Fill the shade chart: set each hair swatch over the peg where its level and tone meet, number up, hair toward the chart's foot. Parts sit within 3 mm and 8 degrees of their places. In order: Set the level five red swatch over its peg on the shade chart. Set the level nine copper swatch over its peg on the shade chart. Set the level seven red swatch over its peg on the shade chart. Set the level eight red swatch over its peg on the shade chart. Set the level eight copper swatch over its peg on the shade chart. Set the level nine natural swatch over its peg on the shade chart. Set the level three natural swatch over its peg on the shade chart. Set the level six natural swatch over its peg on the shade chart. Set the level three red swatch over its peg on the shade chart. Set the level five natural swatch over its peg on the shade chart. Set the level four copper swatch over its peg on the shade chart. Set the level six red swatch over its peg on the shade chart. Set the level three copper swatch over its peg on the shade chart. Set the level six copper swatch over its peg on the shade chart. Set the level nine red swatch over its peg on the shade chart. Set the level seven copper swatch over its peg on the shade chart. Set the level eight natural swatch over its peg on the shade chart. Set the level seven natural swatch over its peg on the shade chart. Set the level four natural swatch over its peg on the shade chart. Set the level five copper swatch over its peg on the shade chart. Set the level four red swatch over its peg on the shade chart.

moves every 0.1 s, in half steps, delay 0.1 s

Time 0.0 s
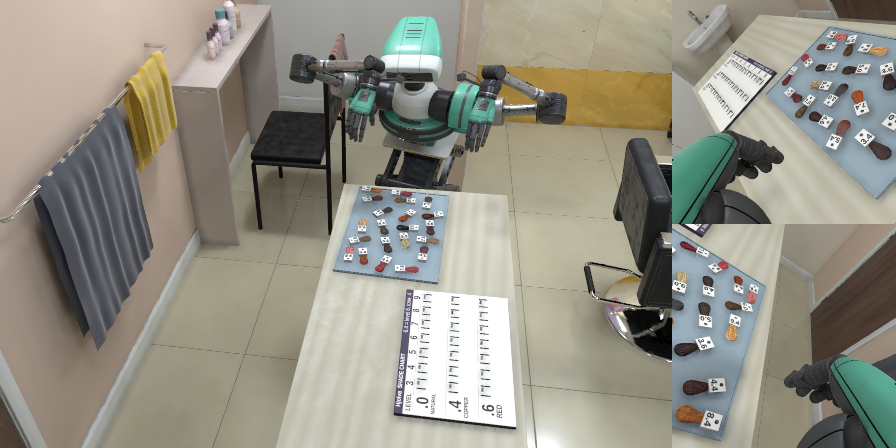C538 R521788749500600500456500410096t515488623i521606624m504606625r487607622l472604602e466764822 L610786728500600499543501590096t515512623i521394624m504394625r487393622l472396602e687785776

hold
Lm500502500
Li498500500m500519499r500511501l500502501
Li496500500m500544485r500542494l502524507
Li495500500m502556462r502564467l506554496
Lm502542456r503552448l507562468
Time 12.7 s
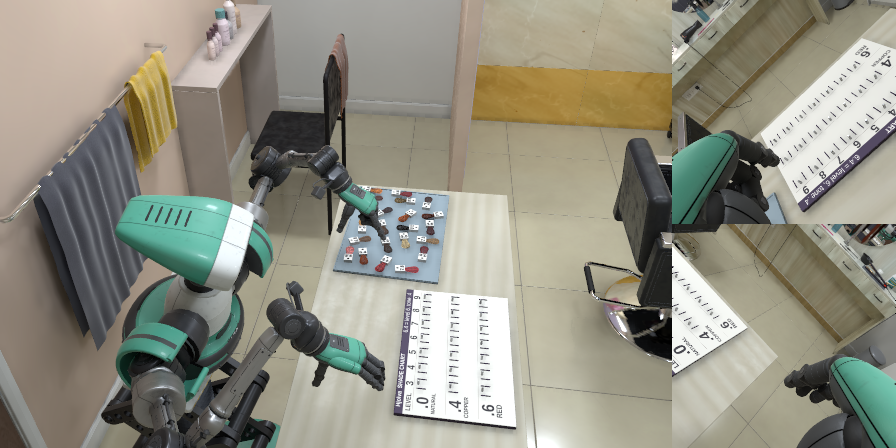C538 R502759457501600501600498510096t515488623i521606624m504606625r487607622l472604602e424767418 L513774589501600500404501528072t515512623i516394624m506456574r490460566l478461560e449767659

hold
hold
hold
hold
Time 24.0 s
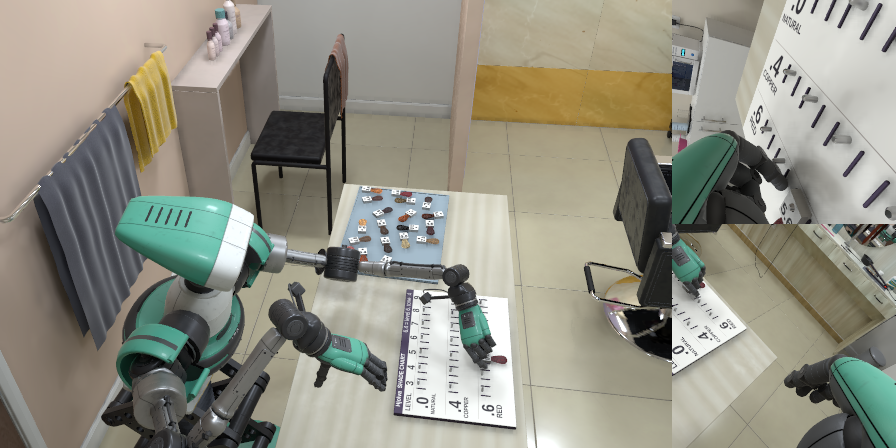C538 R503759457501600501599498510096t515488623i521606624m504606625r487607622l472604602e425767417 L591836538552585493517498599030t515483624i515420626m507456569r490459560l478460555e500810599

L490462516500494500500i500502500r500500504l501501503
L480470532501488502500i499505501m500500502r500500502
L470472554500482503500r500500502l500500501
L461470569498476504500i500503500l500500501e473508580
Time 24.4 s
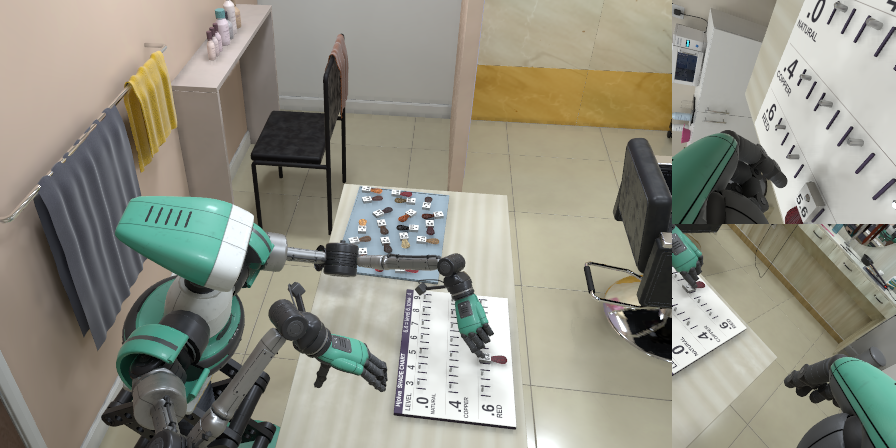C538 R503759456501600501599498510096t515488623i521606624m504606625r487607622l472604602e425767417 L588828543553585497510498599031t515484624i515421625m506456574r490460565l479461558e499810604

L455480580500472506500l500500501
L450492584500470506500
L450496587500470506500
L451498588500470506500
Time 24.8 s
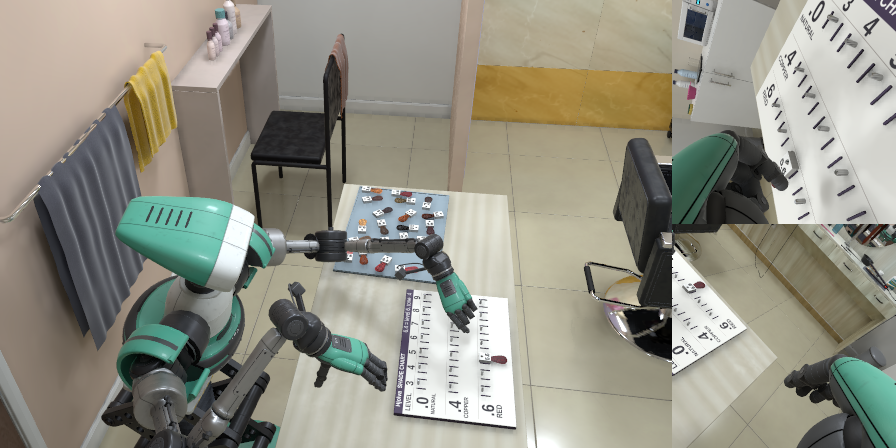C538 R503759457501600501599498510096t515488623i521606624m504606625r487607622l472604602e425767417 L579825561550586507489498599030t515484624i515423625m506456574r490460566l478462559e492812622

L450500589498468504500
L450500589498468504500
L450500589500468506500
L451500588500468506500
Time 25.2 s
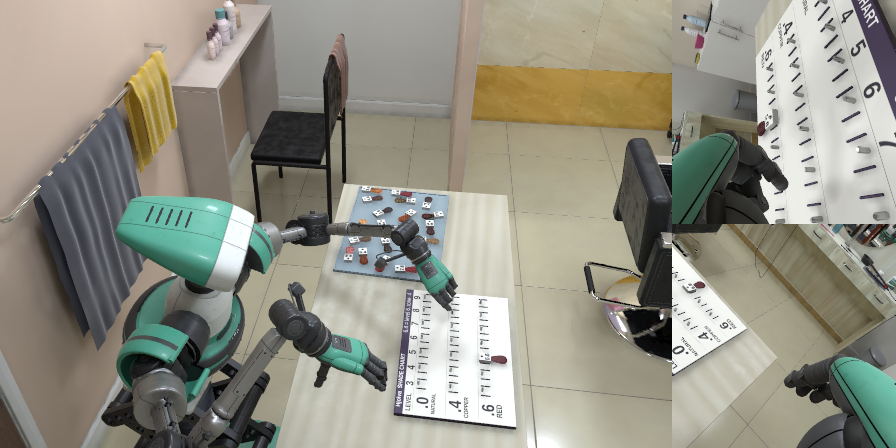C538 R503759457501600501599498510096t515488623i521606624m504606625r487607622l472604602e425767417 L568825581545588517466499594030t515484624i515423625m506456574r490460566l478462559e479810640

L453500587498470504500
L455500583497472505500
Re498500501 L458500574498474504500e426346546
L460500568498476504500e431338521
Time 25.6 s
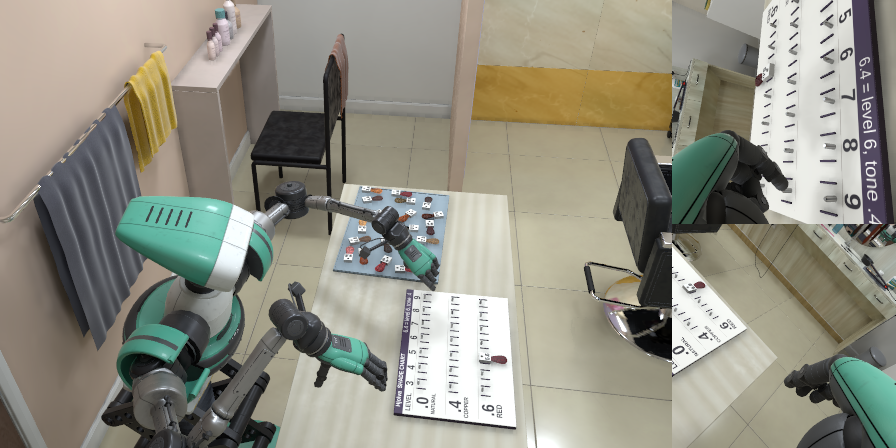C538 R503759457501600501599498510096t515488623i521606624m504606625r487607622l472604602e425767417 L558825600538589525446499584030t515484624i515423625m506456574r490460566l478462559e462794655

L460498573498474504500e434368503
L458498580498472504500e434394493
L454496588497470503500e432414487
L451500591497468503500
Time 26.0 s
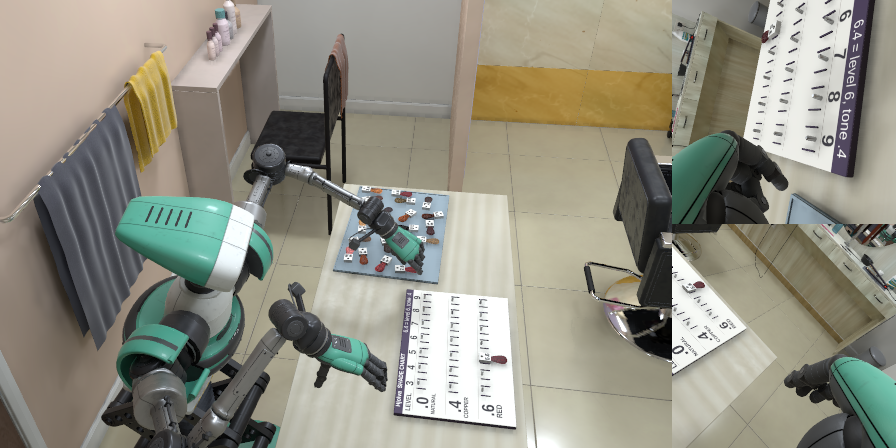C538 R503759456501600501599498510096t515488623i521606624m504606625r487607622l472604602e425767417 L549824616530590531431499572030t515484624i515423625m506456574r490460566l478462559e448764657

L450500589497468503500
L451498588497468503500
L453498590498470504500
L453500590498470504500
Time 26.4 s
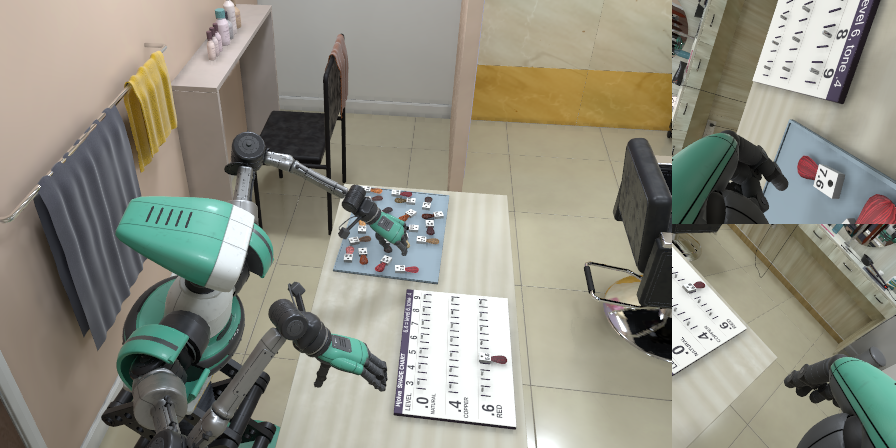C538 R503759457501600501599498510096t515488623i521606624m504606625r487607622l472604602e425767417 L538825636522592534415500553030t515484624i515423625m506456574r490460566l478462559e434752654

L451500588497468503500
L451498588497468503500
L454500588497470503500
L456506584497472503500
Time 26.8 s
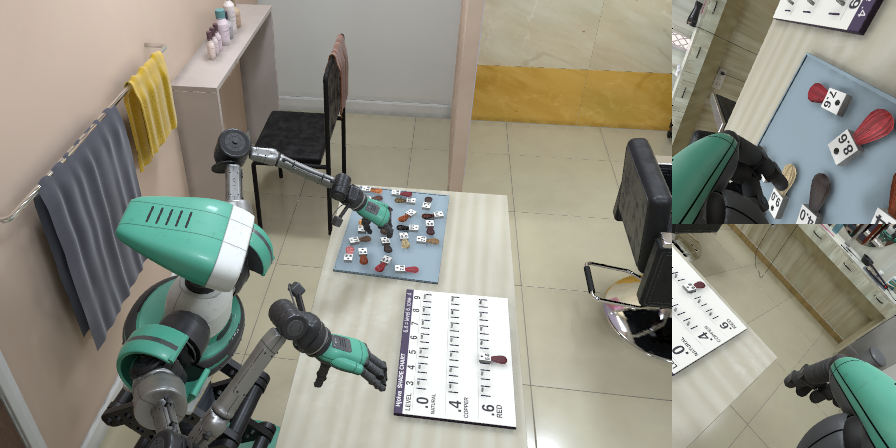C538 R503759457501600501599498510096t515488623i521606624m504606625r487607622l472604602e425767417 L528825656512593535405500532030t515484624i515423625m506456574r490460566l478462559e423747651

L458512577497474500500
L464518566498476501500
L471522553498480501500
L478520539500486500500
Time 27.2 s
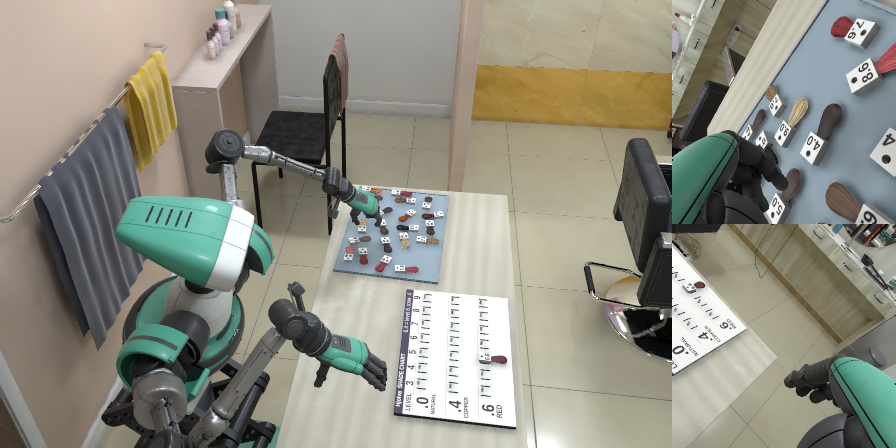C538 R503759457501600501599498510096t515488623i521606624m504606625r487607622l472604602e425767417 L519828672505594534401500514030t515484624i515423625m506456574r490460566l478462559e418746650

L485514526500492500500
L492506512500496500500
L497502505
hold
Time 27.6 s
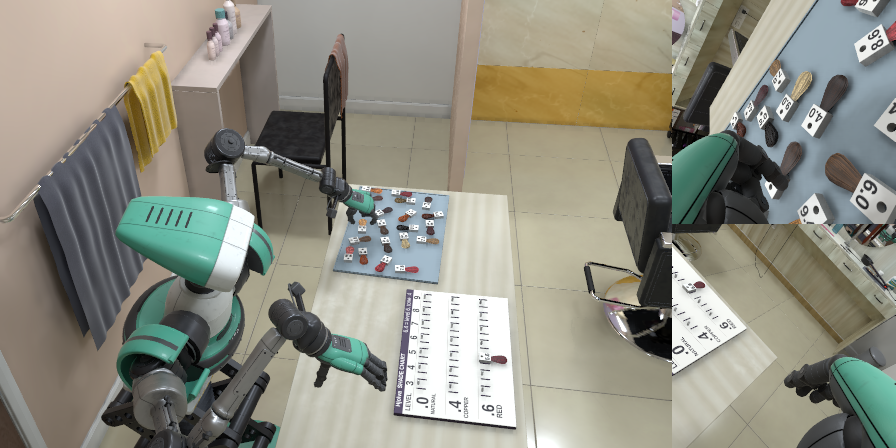C538 R503759457501600501599498510096t515488623i521606624m504606625r487607622l472604602e425767417 L517831677503594534400500508030t515484624i515423625m506456574r490460566l478462559e418746649

L500500500
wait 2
L499516498500498500500t500496500i500504500
L497530497500496500500t500495500i500505500
L497530497e526488497
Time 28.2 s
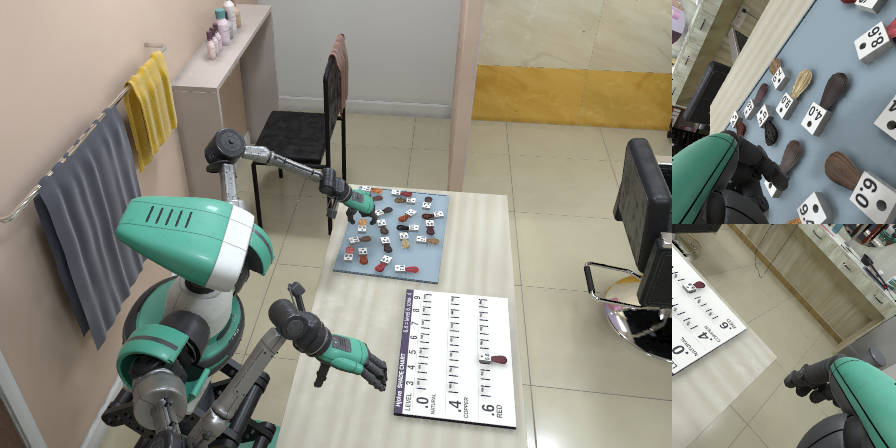C538 R503759457502600501599498510096t515488623i521606624m504606625r487607622l472604602e425767417 L516832677503594534400500508029t515483624i515423625m506456574r490460566l478462559e419745649

L499520498500498500500t500496500i500505500
L499510498t500496500i500504500
Lt500496500i500504500
L498500501t500496500i500505500
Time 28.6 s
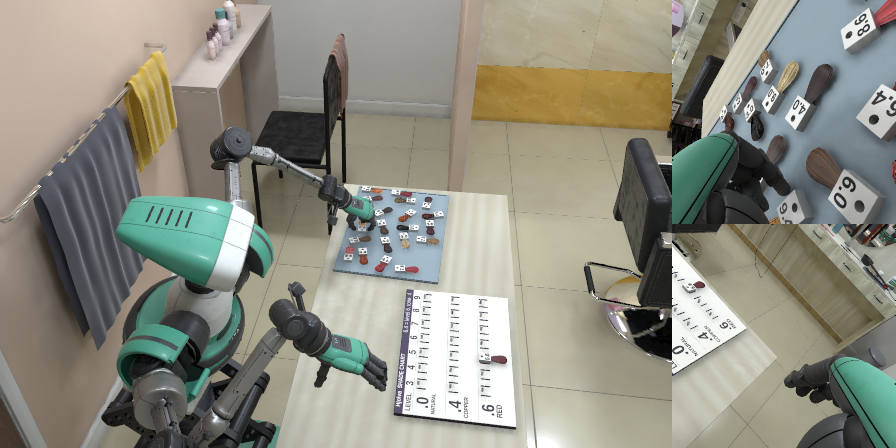C538 R503759457501600501599498510096t515488623i521606624m504606625r487607622l472604602e425767417 L516837676502594534400500506020t515478624i515429625m506456574r490460566l478462559e423744649

Lt500496500
Lt500495500i500505500
L500500500t500495500i500505500
Lt500495500i500506500
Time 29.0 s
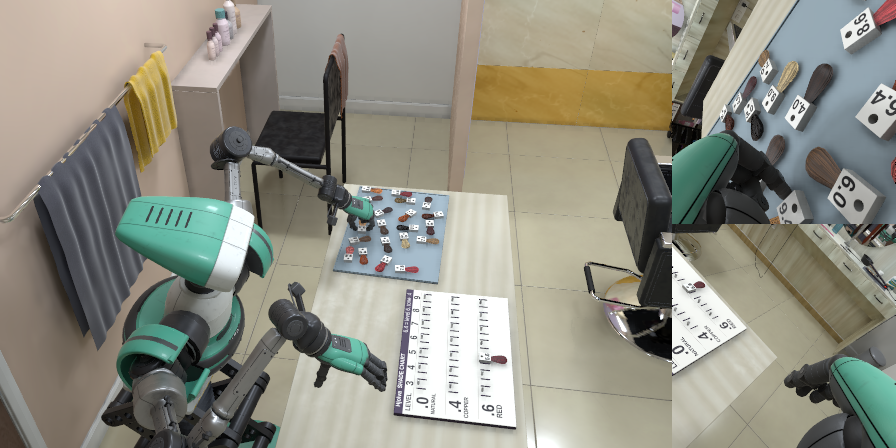C538 R503759457501600501599498510096t515488623i521606624m504606625r487607622l472604602e425767417 L516837677502594534400500506014t515473625i515433626m506456574r490460566l478462559e423744649

L500498500t500498499i500504499
L500482500t500493498i501508498m500500498r500500498l501499499
L502466499500502500500t501488496i502512496m500500497r500500497l501499497
L510462487500508500500t501490497i501508497m500500497
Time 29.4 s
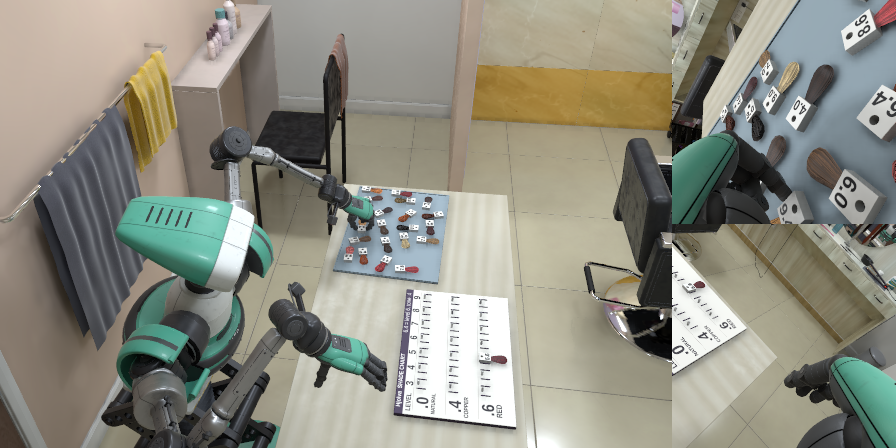C538 R503759457501600501599498510096t515488623i521606624m504606625r487607622l472604602e425767417 L516836677502594534400500506012t515472625i515435626m506456574r490460566l478461559e423743648

L519468473500516500500t500494499i500505499m500500497r500500497
L531470459500524500500t500495499i500505499m500500497r500500497l500500498
L541468450500530500500m500500497l500500498
L545476444500534500500m500500497r500499497l500499498
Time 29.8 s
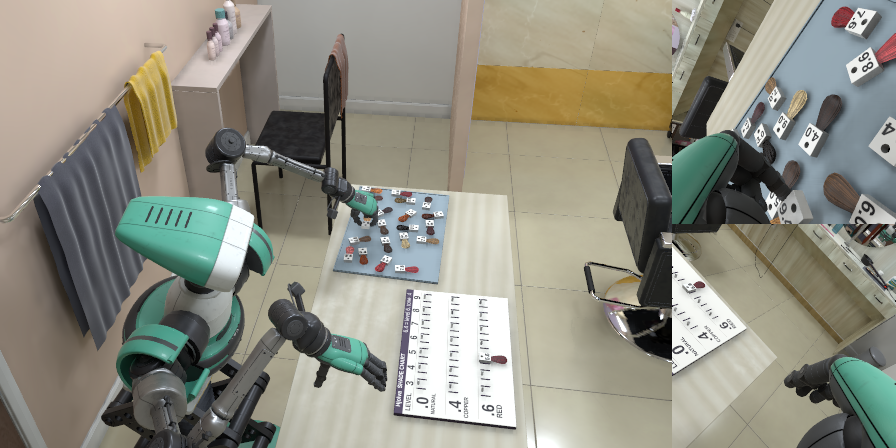C538 R503759457501600501599498510096t515488623i521606624m504606625r487607622l472604602e425767417 L520828671506594534401500517011t515472624i515434626m506456570r490460562l479461556e419746650

L546486440500534500500
L547494437500536500500
L546498440497536500500
L546500440497536500500i501506498m500500499r500499499
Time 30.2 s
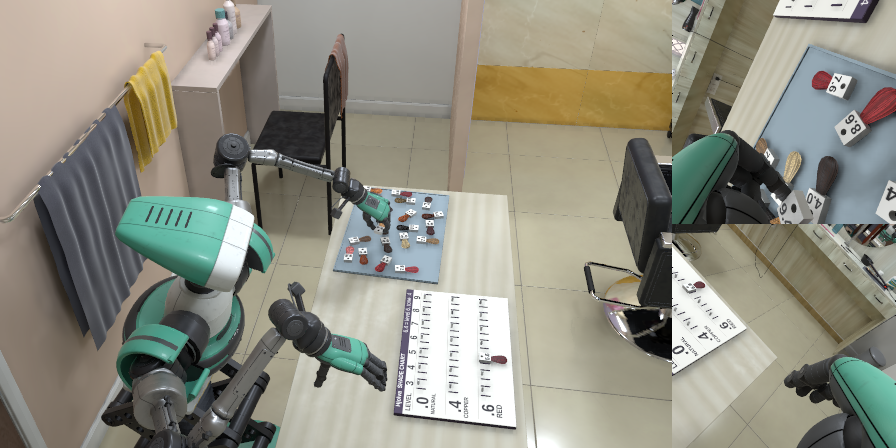C538 R503759457501600501599498510096t515488623i521606624m504606625r487607622l472604602e425767417 L530824658514594532409499542011t515472624i515434626m506456567r490459560l479460554e422754655

L546500440500536500500l500500499
L545500439500536500500t500493498i501508498m500499498
L546500440499534498500t500491498i501509498m500499498r500499498l500499498
L548498439499534498500t501490497i502510497m500499498
